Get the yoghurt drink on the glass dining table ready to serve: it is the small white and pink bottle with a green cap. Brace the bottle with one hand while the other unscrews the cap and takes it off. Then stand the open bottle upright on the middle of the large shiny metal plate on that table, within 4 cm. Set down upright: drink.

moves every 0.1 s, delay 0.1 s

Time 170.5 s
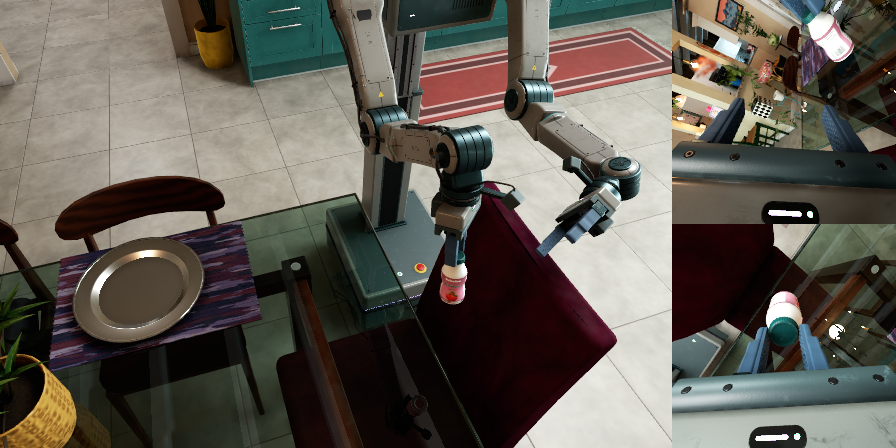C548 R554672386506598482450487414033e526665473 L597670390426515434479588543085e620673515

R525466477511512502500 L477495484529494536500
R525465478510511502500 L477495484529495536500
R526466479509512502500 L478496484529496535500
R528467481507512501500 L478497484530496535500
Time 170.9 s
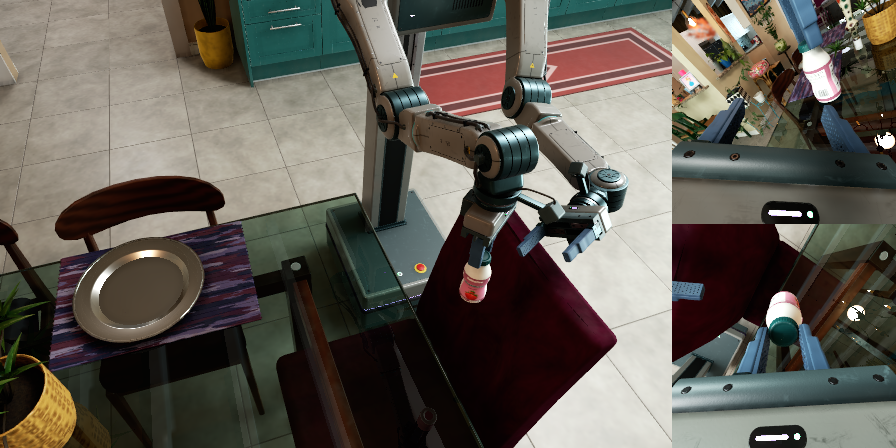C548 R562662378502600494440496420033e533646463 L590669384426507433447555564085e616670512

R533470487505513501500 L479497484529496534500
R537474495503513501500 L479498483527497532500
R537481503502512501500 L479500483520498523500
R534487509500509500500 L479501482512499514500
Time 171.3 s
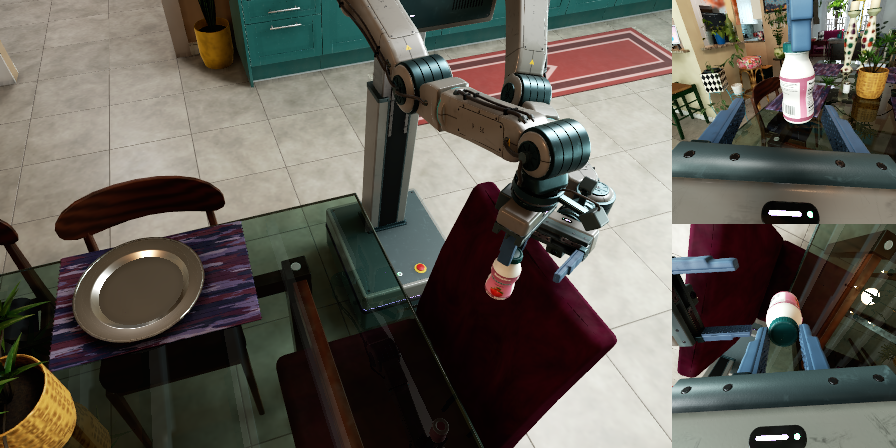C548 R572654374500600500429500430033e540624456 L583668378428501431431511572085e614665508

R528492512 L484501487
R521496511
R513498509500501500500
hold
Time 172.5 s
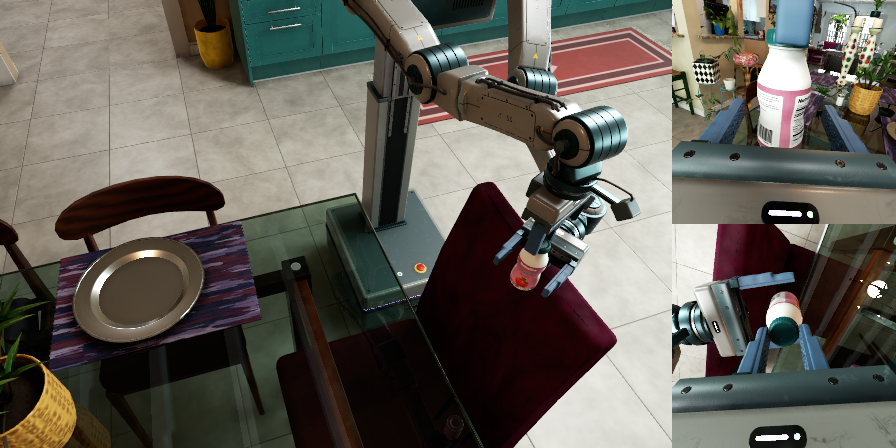C548 R582652377500600500425500434033e546619458 L578669373428500431431500572085e613658502

R499498504 L500496505
hold
hold
hold
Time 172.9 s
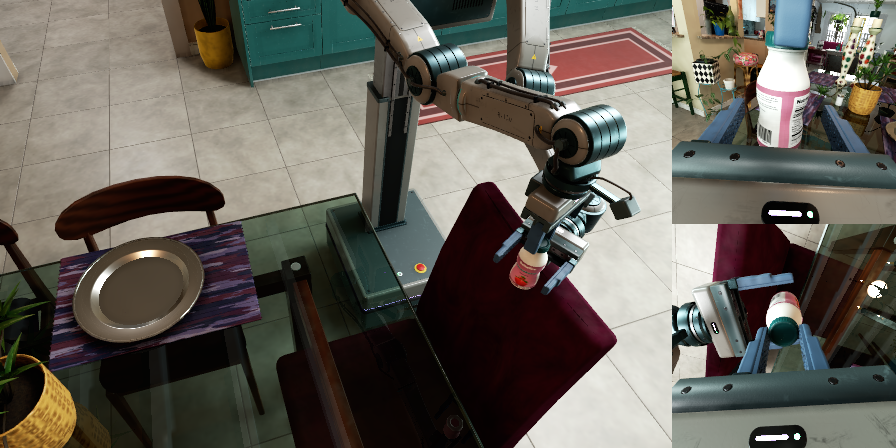C548 R582652377500600500425500434033e546620458 L578669374428500431431500572085e612659503

L500498502500500500460
L500498502500500500460
L500497502500500500460
hold
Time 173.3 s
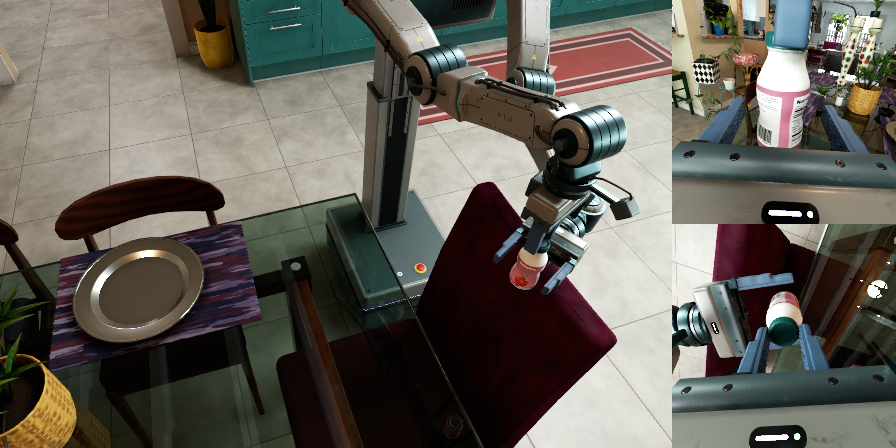C548 R582652377500600500425500434033e546620458 L578669374428500431431500572085e612659503

L500497503500500500460
L500498503500500500477
L500498503
hold
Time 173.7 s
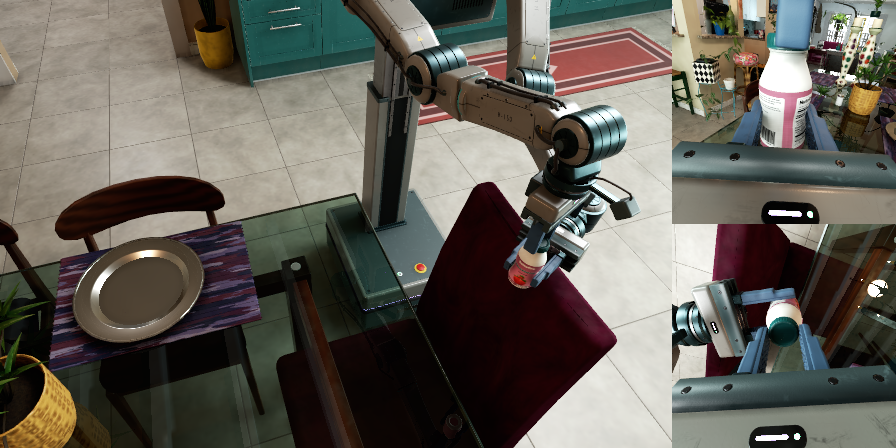C548 R582652377500600500425500434033e546620458 L578669374428500431431500572042e612659503

R500498502499499500500
R500498502499488500500 L500498503500500500495
R500498502500472500500
R500498502500453499500 L500498503
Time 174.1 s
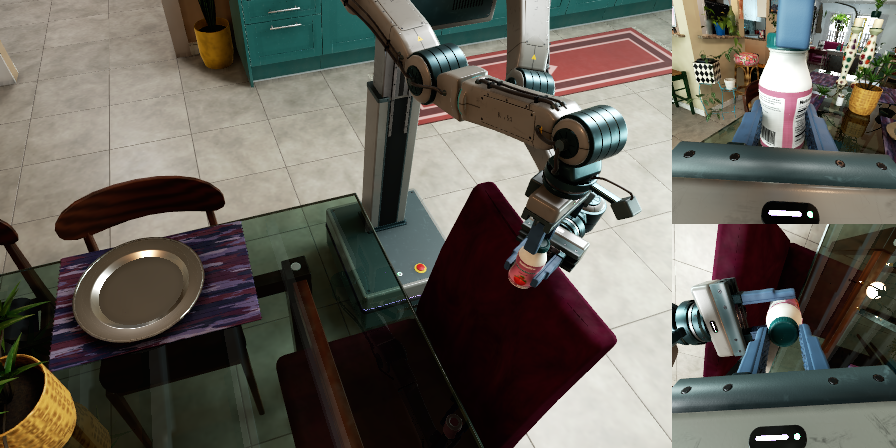C548 R582652377500600500431500427033e546620458 L578669374428500430430500572041e612659503

R500497503500438499500
R500497503500429499500
R500497503500424499500
R501497503500423500500
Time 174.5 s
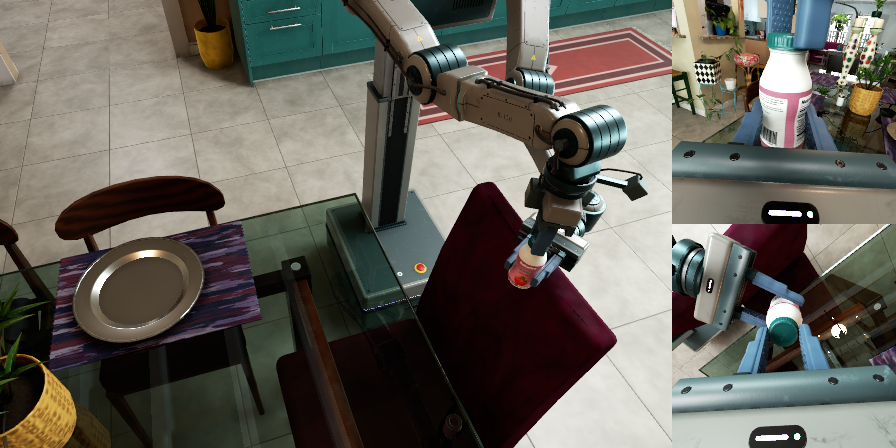C548 R582652377500600500494500400033e546620458 L578669374428500430430501572041e612659503

R501497502500423499500
R501497503500423499500
R500497503500423499500
R500497503500423499500
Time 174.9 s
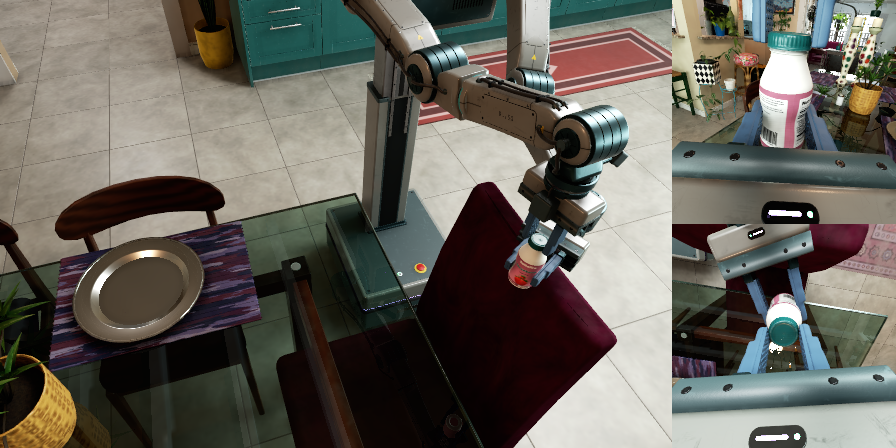C548 R582652377499600500562501422033e546619458 L578669374428500430430501572041e612659503

R500497503500423499500
R500497503500423499500
R500497503500423499500
R500497503500423499500
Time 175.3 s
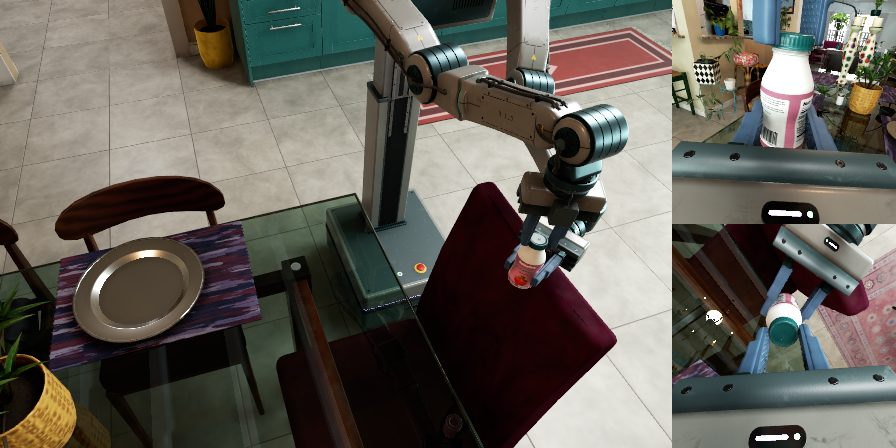C548 R582652377499600500600501493033e546620458 L578669374428500430430501572041e612659503

R500497503500423499500
R500497503501423499500
R500497503501423499500
R500497503501423499500
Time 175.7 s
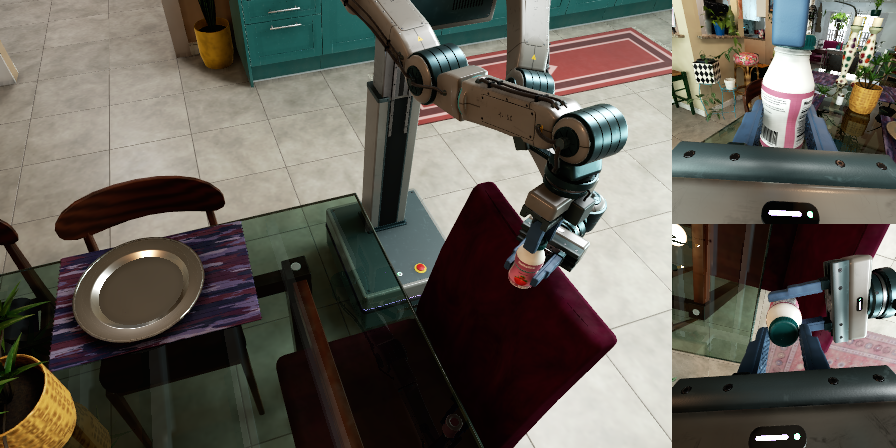C548 R582651377499600500572501569033e546620458 L578669374428500430430501572041e612659503

R500497503500423499500
R500496503500423499500
R500496503500423500500
R500496503501423500500
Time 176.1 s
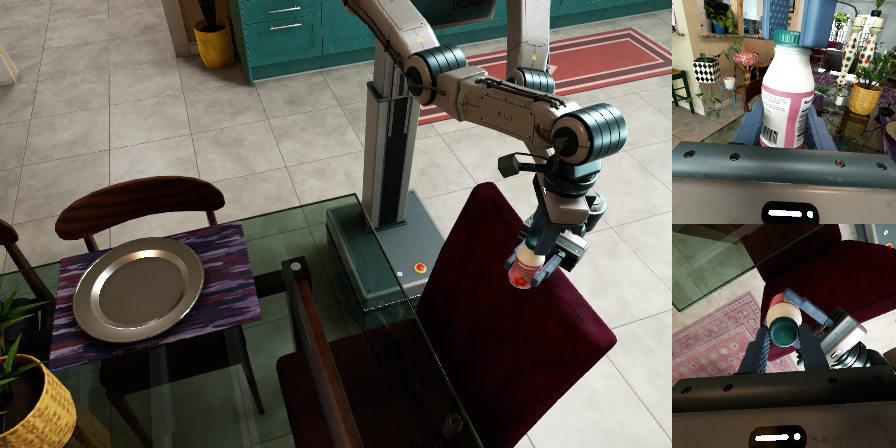C548 R582651377500600499497501600033e546620458 L578669374428500430430500572041e612659503

R500496503501423500500
R500497503501423500500
R500497503501423500500
R500497503500423500500
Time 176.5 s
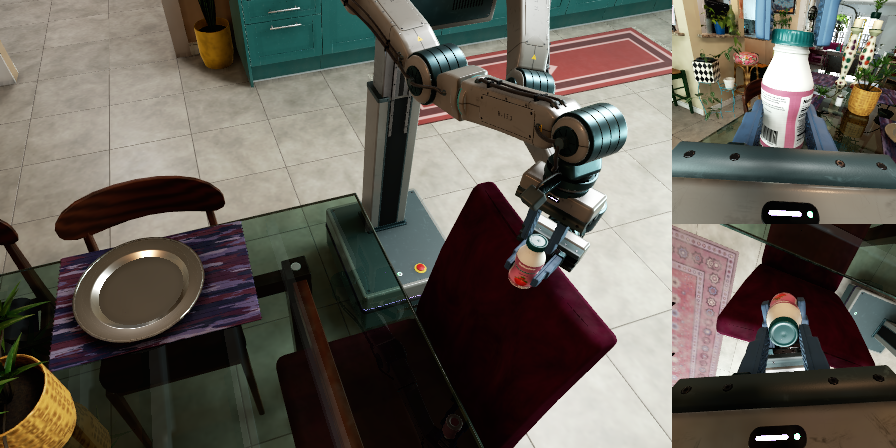C548 R582651377500600500424500565033e546620458 L578669374428500430430499572041e612659503

R500497503500424500500
R500495503500442500500
R499492503500464500500
R499491503
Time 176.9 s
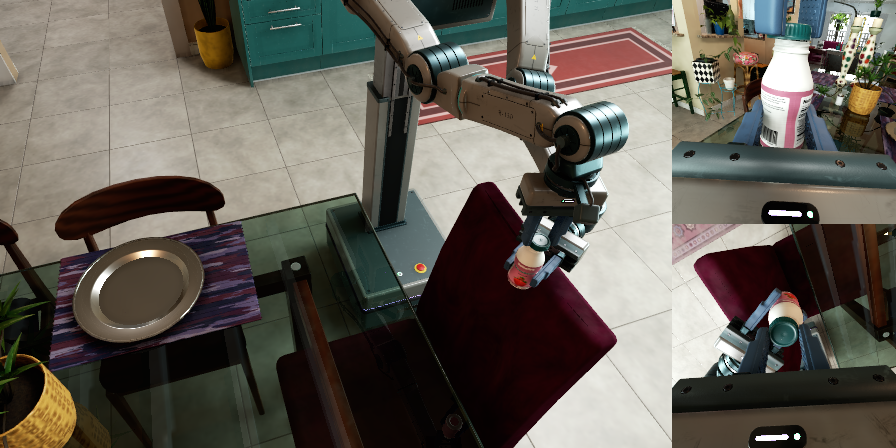C548 R582650377500600500400500496033e546619458 L578669374428500431431500572041e612659503

hold
hold
R500498502
hold
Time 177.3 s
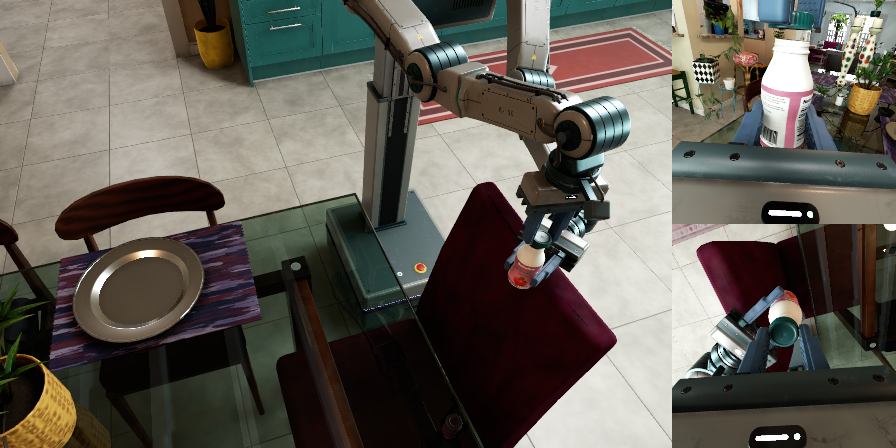C548 R582649377500600500401500488033e546618458 L578669374428500431431500572041e612659503

hold
R496490503499500500500
R490482503497501499500
R478482503492504497500
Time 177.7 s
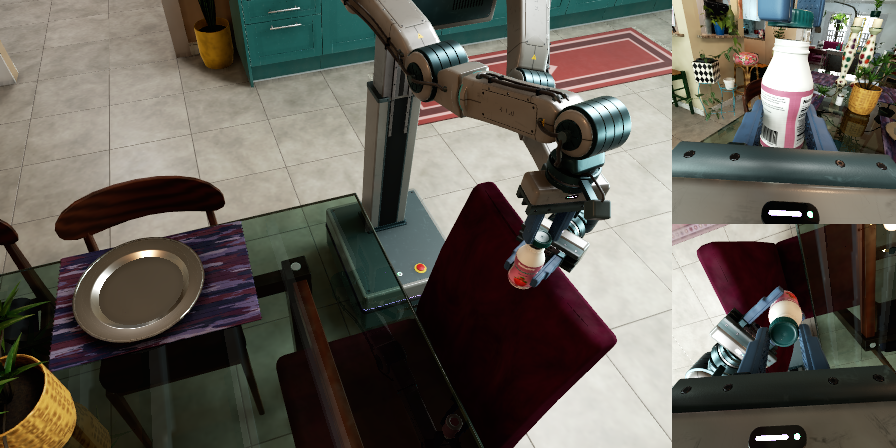C548 R581648377500600500401500488033e546618458 L578669374428500431431500572041e612659503

R467488503486508494500
R459497503480512491500
R456505504474515488500
R458516506471517486500
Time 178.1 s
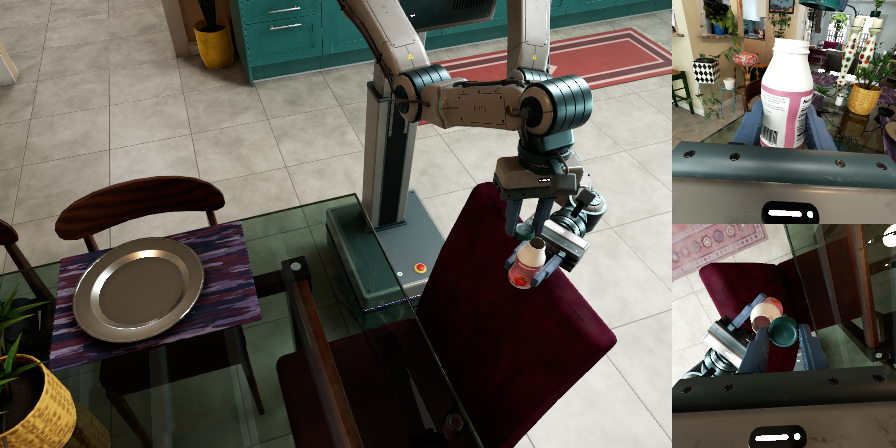C548 R572644377506599484400506496033e541632459 L578669374428500431431500572041e612659503

R463530511471519485500
R468543517475520485500
R472554523485520487500
R473560526493520488500
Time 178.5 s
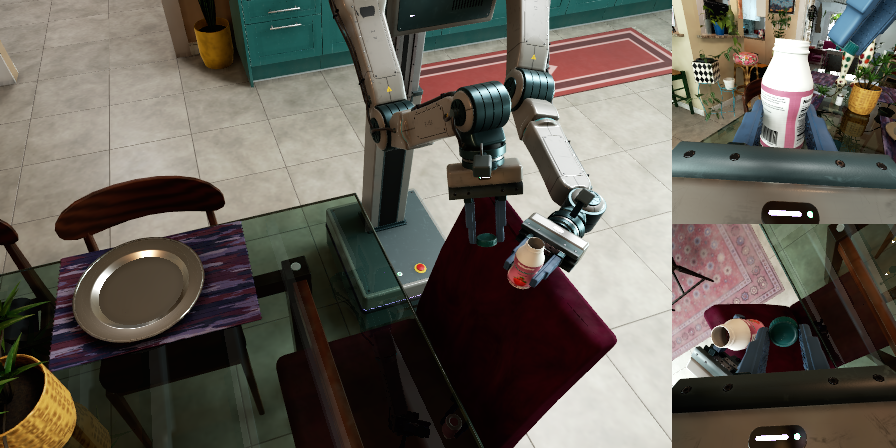C548 R560654380515587454403523512033e531659471 L578669374428500431431500572041e612659503

R474563527499520489500
R474565527502520490500
R473565527503520490500
R473565527503520490500
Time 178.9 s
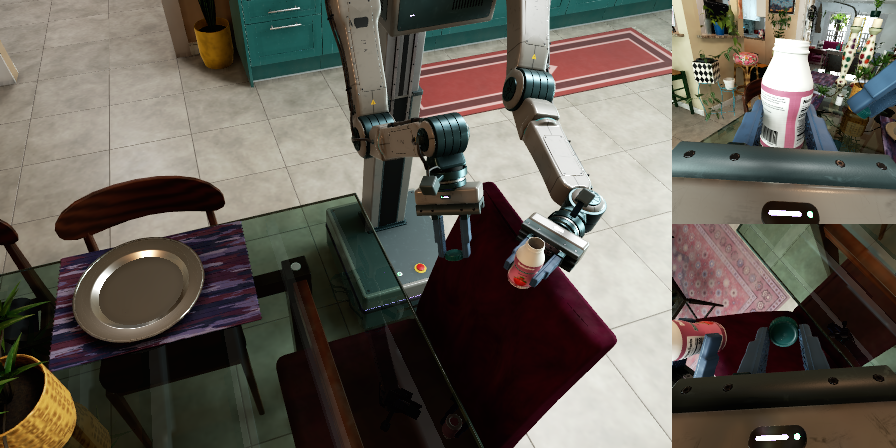C548 R552674388515585449412535532033e522678485 L578669374428500431431500572041e612659503

R474564527503520490500
R474564528504520490500
R474565528505520491500
R473566529508521492500
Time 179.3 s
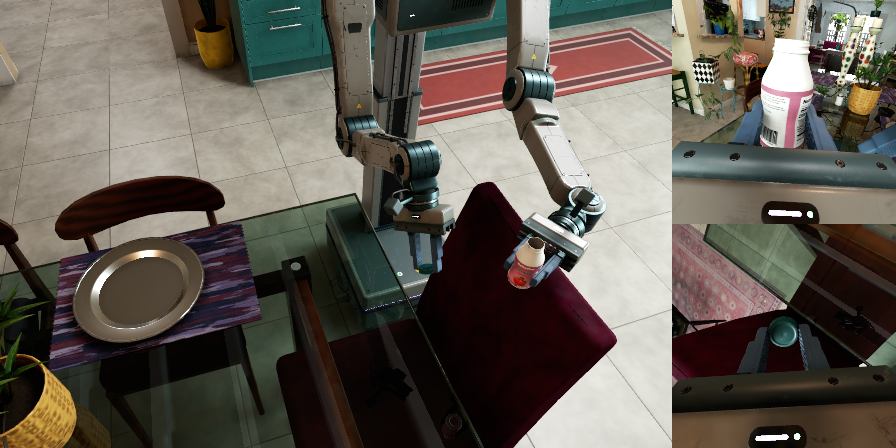C548 R543695396513585449425542551033e512688499 L578669374428500431431500572041e612659503

R473566530513521494500
R474566531518521495500
R473566532522521497500
R473566533524522498500
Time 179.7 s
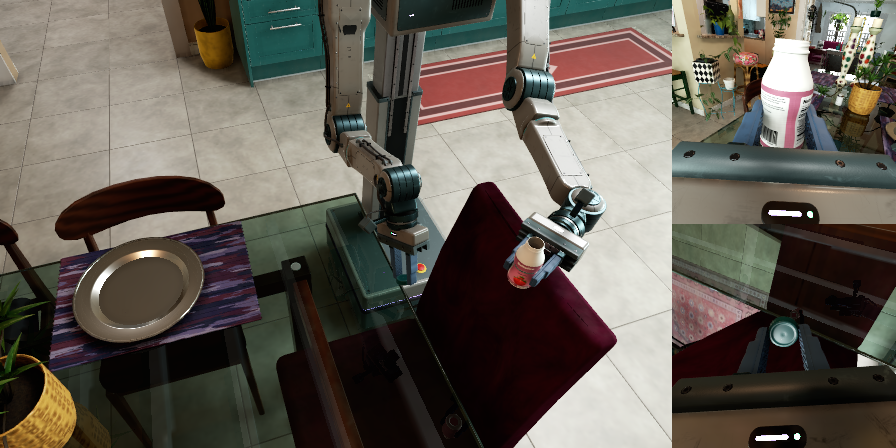C548 R534717405509591459442538572033e504694509 L578669374428500431431500572041e613659503

R473566533525522500500
R473566534525522500500
R473565533523522501500
R475563531520520501500
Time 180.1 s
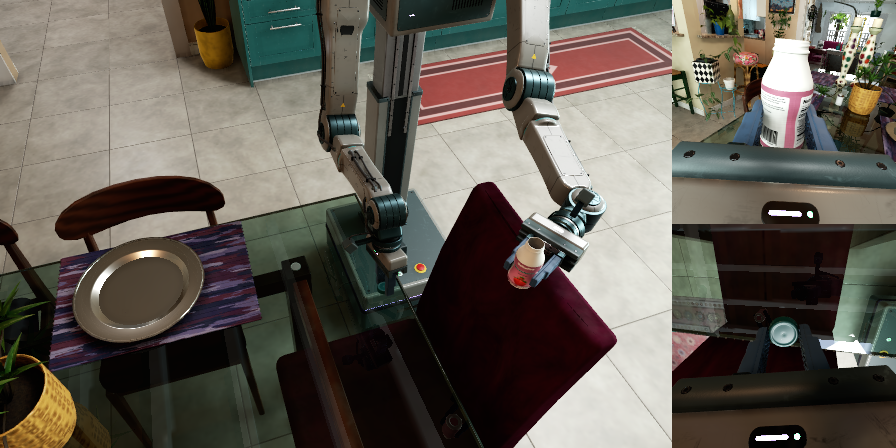C548 R526738414502599483462516591033e500694510 L578669374428500430430500572041e613659503

R479558526514514501500
R485549519509507501500
R491538512
R496526506
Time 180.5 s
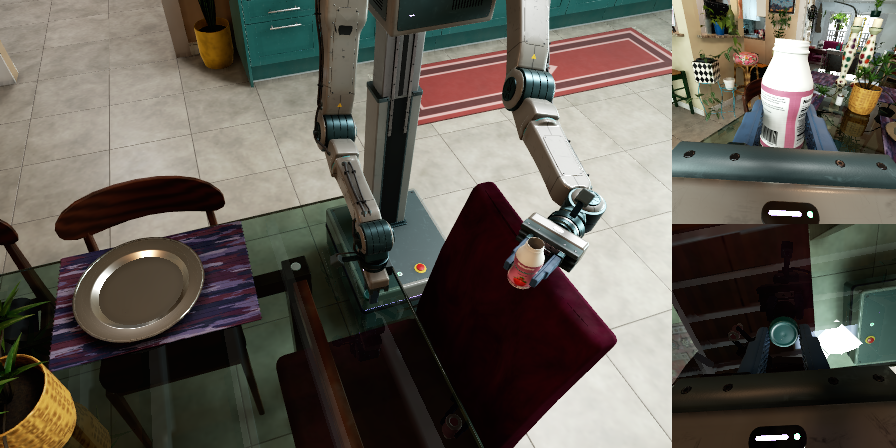C548 R519757422500600499476501597033e497694510 L578669374428500430430500572041e613659503

R499514503
hold
hold
hold
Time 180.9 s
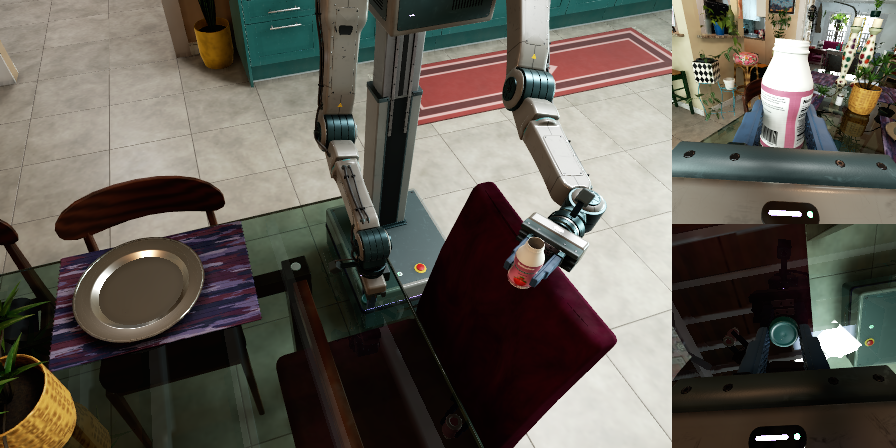C548 R518762423500600500476500597033e497694510 L578669374428500431431500572041e613659503

R501500501500500500520
hold
hold
hold
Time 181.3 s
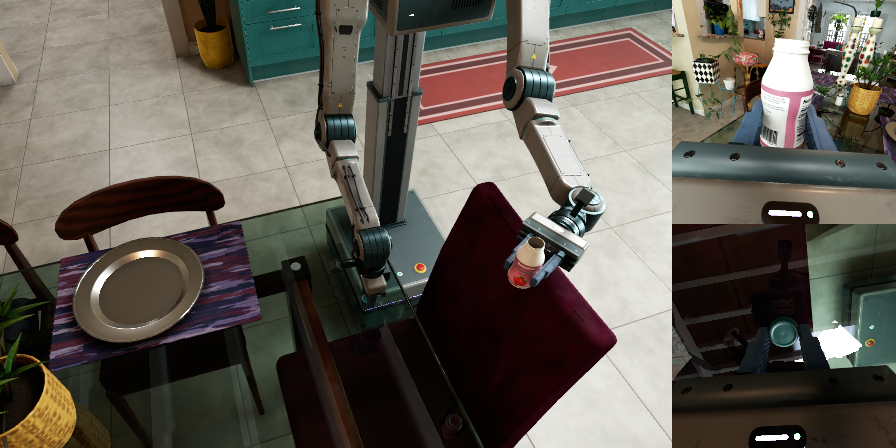C548 R518762423499600500477500597033e498694510 L578669374428500431431500572041e613659503

hold
hold
R500497501
R500489501
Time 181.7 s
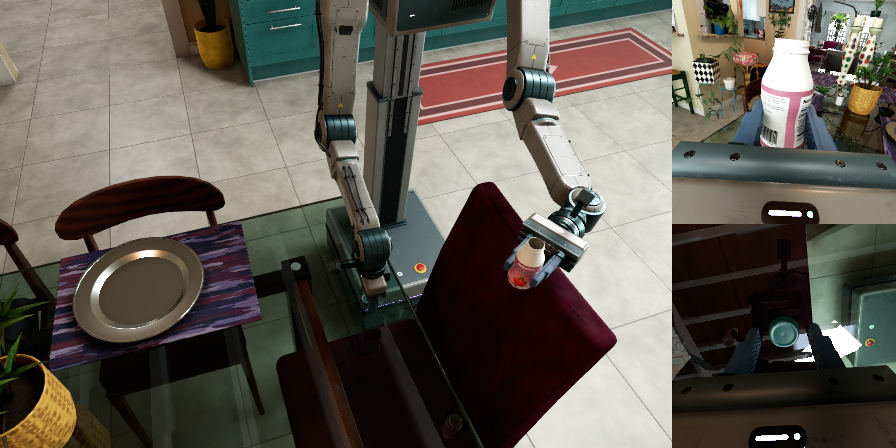C548 R519762423500600500476500597053e498694510 L578669374428500431431500572041e613659503

R501478501
R505461498500502499500
R510446495499504497522
R518436489499508495500
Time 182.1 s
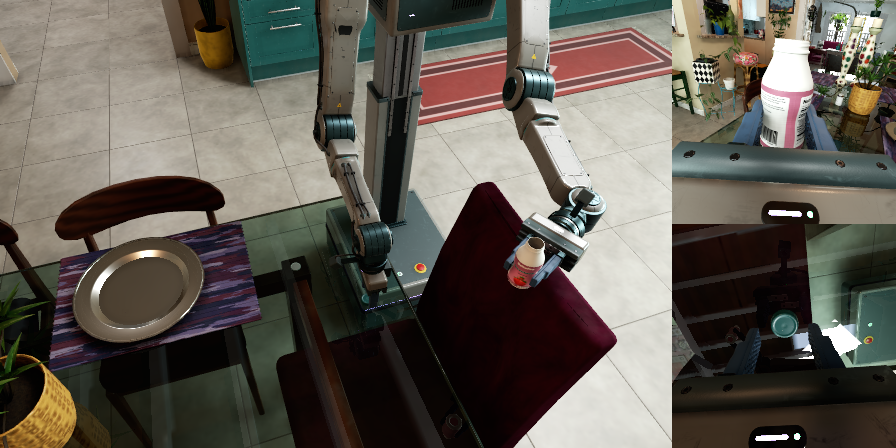C548 R519755422500600500477500597053e497694511 L578669374428500431431500572041e613659503

R525432485498511493500
R530431481498514492500
R533431480498515491500
R534430478498515491500
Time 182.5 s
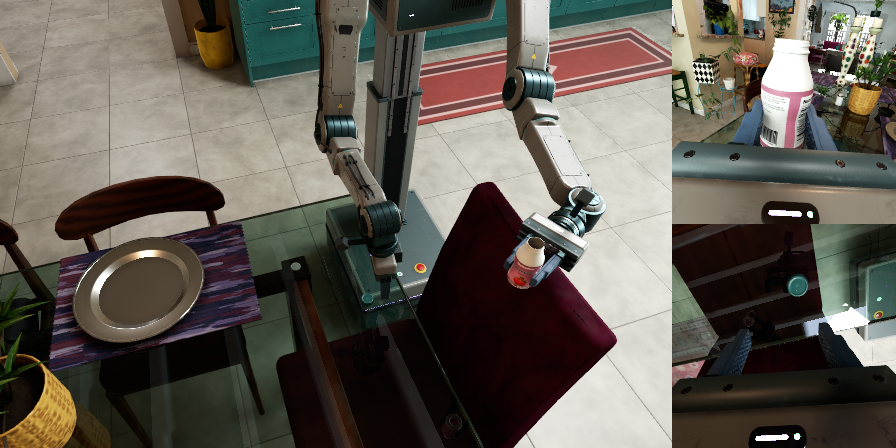C548 R528732416508600497491504600075e499691505 L578669374428500431431500572041e613659503

R533430478498515491500
R533431478498515491500
R533431478498515491500
R533430479498515491500
